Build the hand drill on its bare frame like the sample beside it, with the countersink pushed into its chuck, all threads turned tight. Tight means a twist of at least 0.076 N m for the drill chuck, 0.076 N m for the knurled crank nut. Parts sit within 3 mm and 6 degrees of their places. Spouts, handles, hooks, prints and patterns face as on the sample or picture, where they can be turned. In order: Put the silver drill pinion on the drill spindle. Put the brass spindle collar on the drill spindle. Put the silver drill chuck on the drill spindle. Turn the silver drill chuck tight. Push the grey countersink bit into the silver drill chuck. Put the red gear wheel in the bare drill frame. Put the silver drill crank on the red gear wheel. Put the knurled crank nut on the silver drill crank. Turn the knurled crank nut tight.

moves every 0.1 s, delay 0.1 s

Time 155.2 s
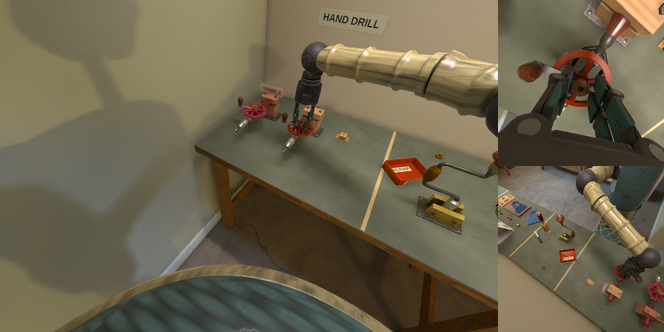C548 R552620421500600500596500471033e611544317

R500500500500519500500
R500500501500539500500e496492499
R500500501501550499500
R500500501501552499500e495489499
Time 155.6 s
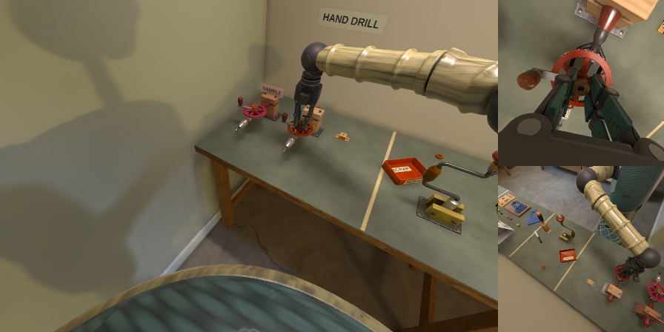C548 R552620421500600500584500446022e610542317

R500500501500552500500
R500500501500552500500e493488499
R500500501500552500500
R500500501500552500500e492487499
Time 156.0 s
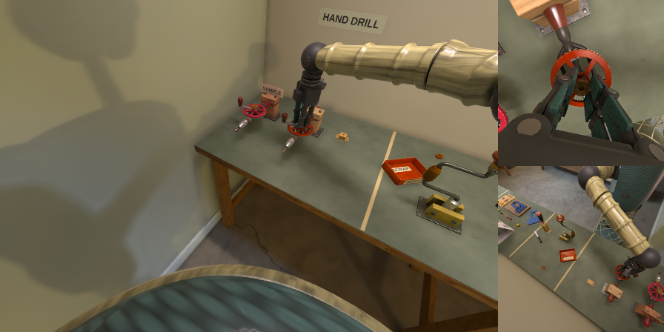C548 R552620421500600500522500402022e608537317

R500500501500552499500
R500500501500552499500e490486499
R500499501501552499500
R500499501501552500500e490486499
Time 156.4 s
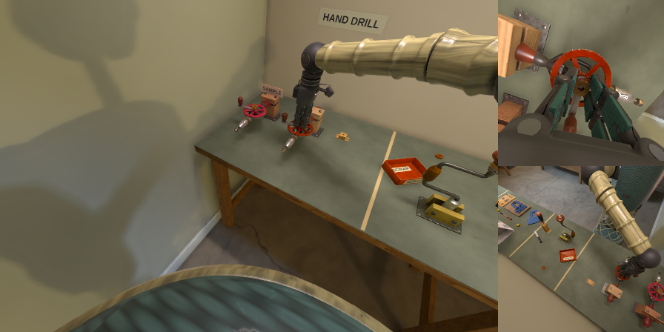C548 R552620421500600500447500415022e604532317

R500499501500552500500
R500499501500552500500e487485499
R500499501501552499500
R501499501500553499500e485485499
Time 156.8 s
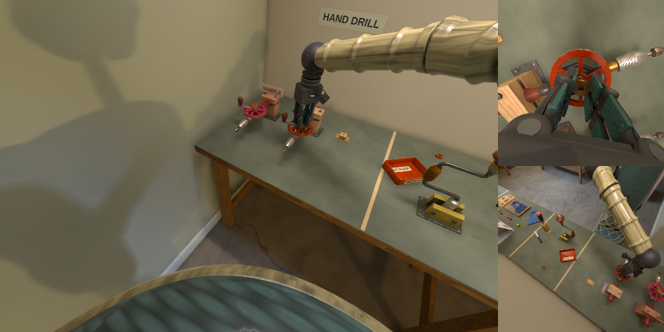C548 R552620420500600500403500477022e599525316

R501499501500552500500
R501499501501552500500e483484498
R501499501501552499500
R501499501500552499500e480485499
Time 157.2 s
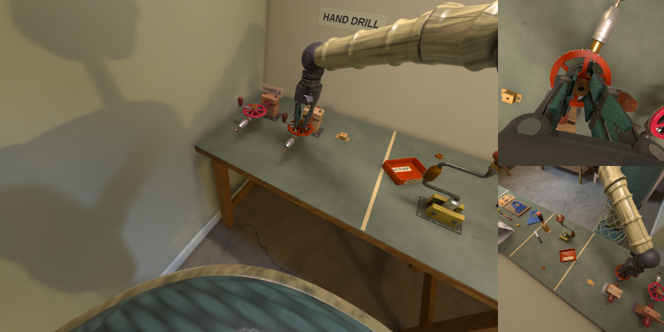C548 R552620420499600500415499553022e592519316

R501499501500552500500
R501499501500552499500e478486499
R501499501500552499500
R501499501500551499500
